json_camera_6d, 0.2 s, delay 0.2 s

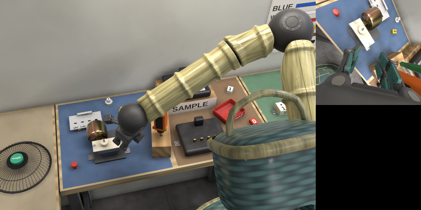R -106 111 1205, -16 32 93, 61 -72 35, 52. Camera 1950, 1 -70 -72
{"arm": {"position": [-0.106, 0.111, 1.205], "rotation": [-0.780, -0.621, 0.081, 0.606, -0.716, 0.348], "gripper": 0.052}}

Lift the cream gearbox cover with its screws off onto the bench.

{"arm": {"position": [-0.133, 0.109, 1.220], "rotation": [-0.921, -0.387, 0.040, 0.357, -0.800, 0.481], "gripper": 0.049}}
